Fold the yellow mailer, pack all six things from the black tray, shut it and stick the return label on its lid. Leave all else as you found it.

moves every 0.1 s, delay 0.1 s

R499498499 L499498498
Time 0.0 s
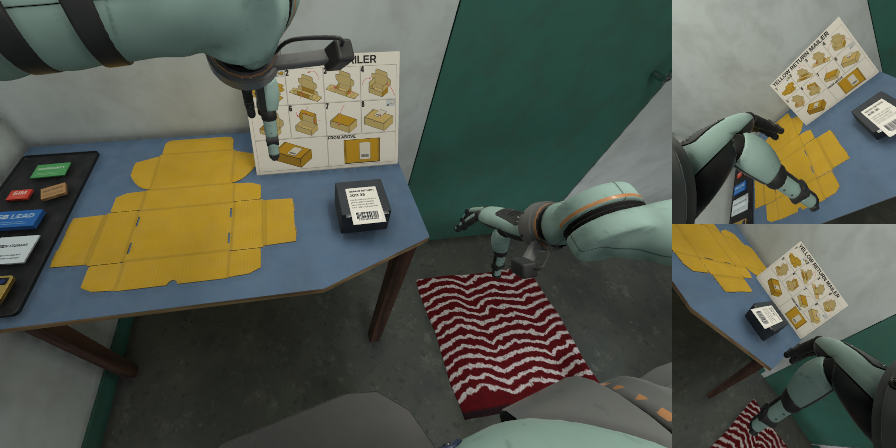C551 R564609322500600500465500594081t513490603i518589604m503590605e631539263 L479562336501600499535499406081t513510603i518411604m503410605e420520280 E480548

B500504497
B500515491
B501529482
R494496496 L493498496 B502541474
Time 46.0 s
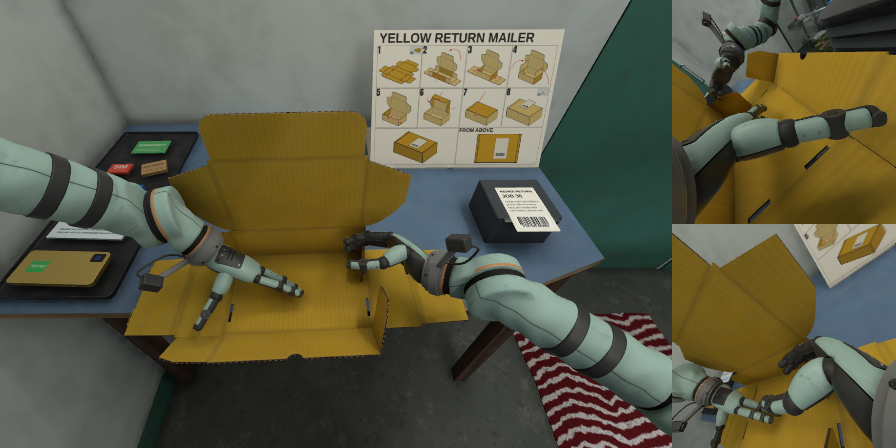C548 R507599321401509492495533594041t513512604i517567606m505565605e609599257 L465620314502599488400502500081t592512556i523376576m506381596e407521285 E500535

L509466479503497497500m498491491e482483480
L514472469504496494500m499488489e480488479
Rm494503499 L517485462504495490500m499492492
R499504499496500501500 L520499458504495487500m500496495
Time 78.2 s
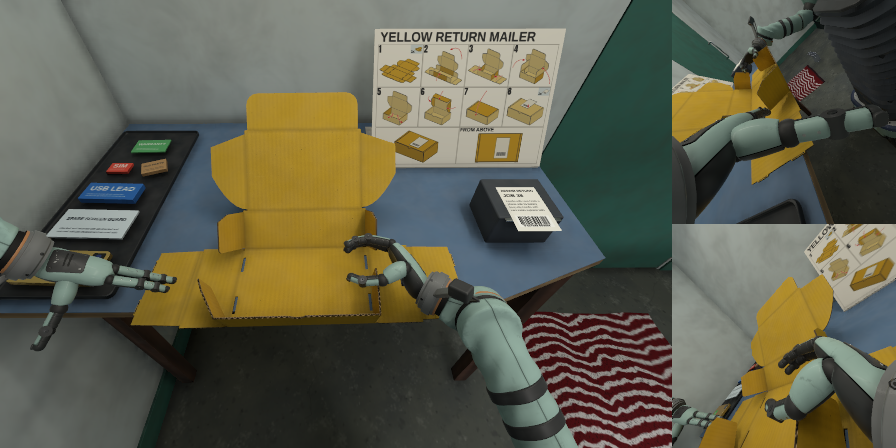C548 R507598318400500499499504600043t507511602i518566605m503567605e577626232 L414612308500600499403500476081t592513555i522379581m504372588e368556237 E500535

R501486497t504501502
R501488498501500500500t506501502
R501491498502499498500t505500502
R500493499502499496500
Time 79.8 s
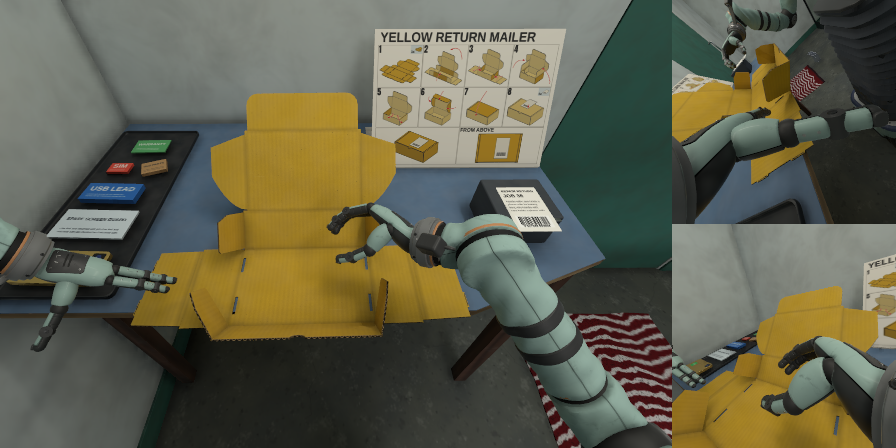C548 R502591321417554487478490597042t512512604i518566605m503567605e588612260 L415612308500600499403500476081t592513555i522379581m504372587e368556237 E500535

R496499501505496488500
R495499501505496488500
R495500501504496488500
R496500501504496488500
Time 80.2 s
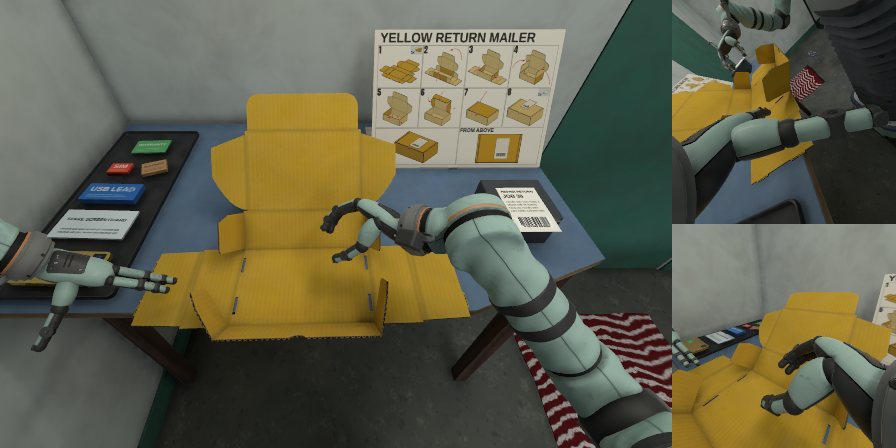C548 R500592322430570487470488595042t512512604i518566605m503567605e587606268 L415613308500600499403500476081t592513555i522379581m504372587e368556237 E500535

R497501501504496488500
R496502500504496489500
R496502500504496489500
R496502500504496489500
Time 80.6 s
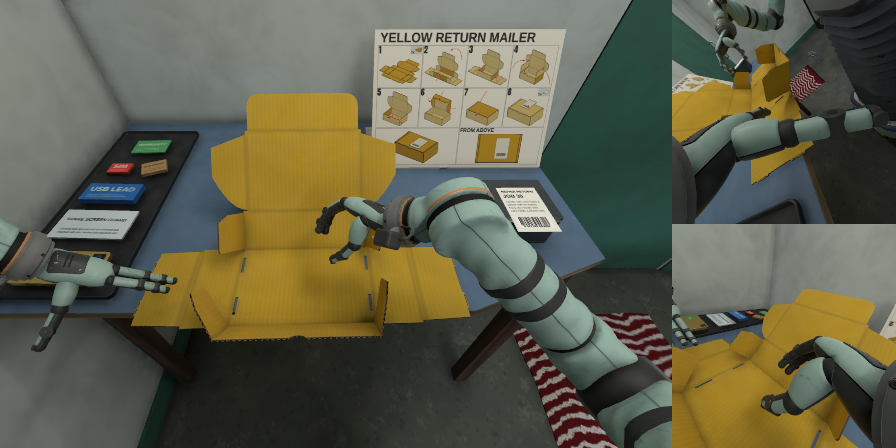C548 R498594322444582488462488592042t512512604i518566605m503567605e586601274 L415613308500600499403500476081t592513555i522379581m504372587e368556237 E500535

R496502500504496489500
R496503500505496488500
R496504500505496487500
R495506499505495486500
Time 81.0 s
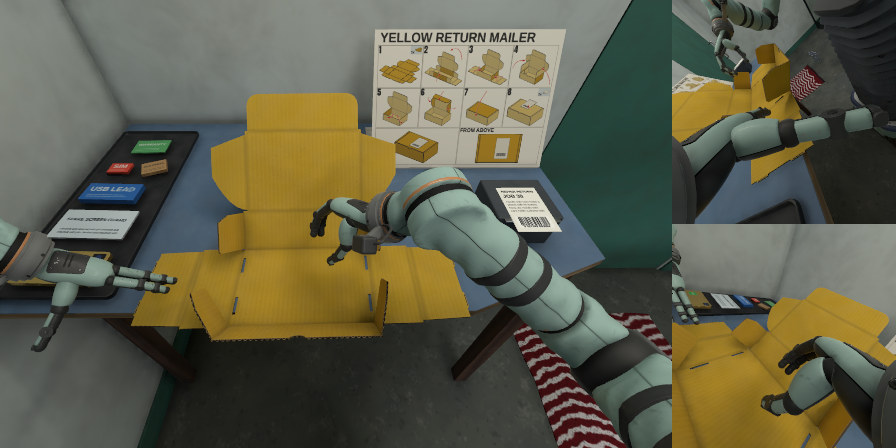C548 R496597323461592491454489588042t512512604i518566605m503567605e584595280 L415613308500600499403500476081t592513555i522379581m504372587e368556237 E500535

R494508499505495485500
R495509500505495486500
R495509499505495488500
R496510499504496490500
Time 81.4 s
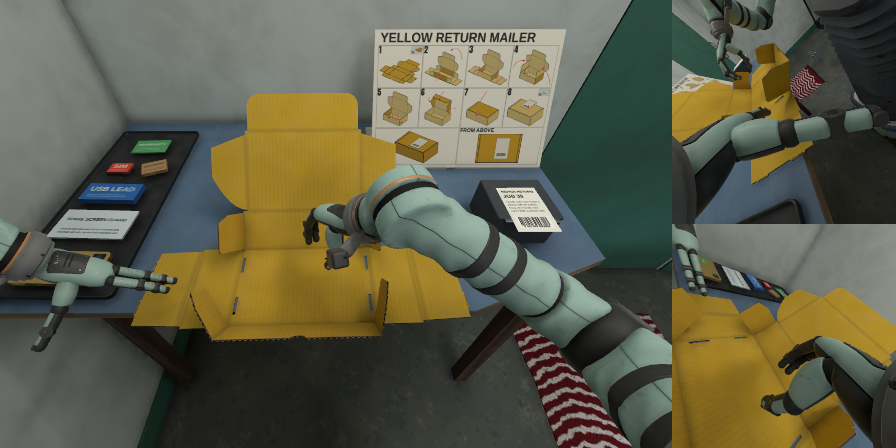C548 R494601323482598496446493584042t512512604i518566605m503567605e580591284 L415613308500600499403500476081t592513555i522379581m504372587e369556237 E500535

R497510499503498492500
R498515499503498493500e491506499 Lm500499498
R497523499502498493500
R497525499502498494500
